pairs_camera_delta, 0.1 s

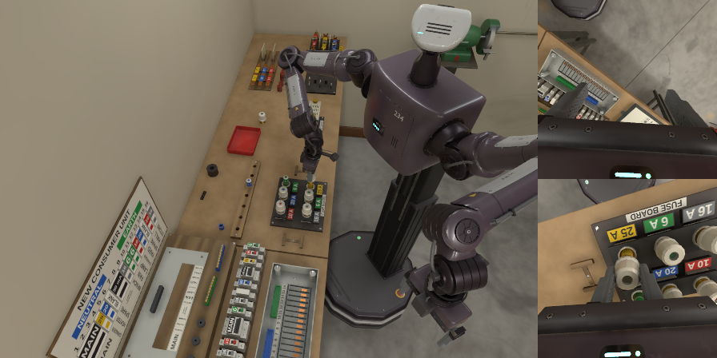R 173 -16 1472, 5 63 77, -35 73 -58, 33. L 323 283 755, 5 63 77, 43 69 -59, 110. Base. Camera 1249, -5 -63 -77

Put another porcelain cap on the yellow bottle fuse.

R: position x=+1 y=+8 z=+10 rotation rx=-0.1 ry=+0.1 rz=+0.0 grip=-31 | L: position x=+0 y=+0 z=+0 | base forward=+0 left=+0 turn_left=+0.0
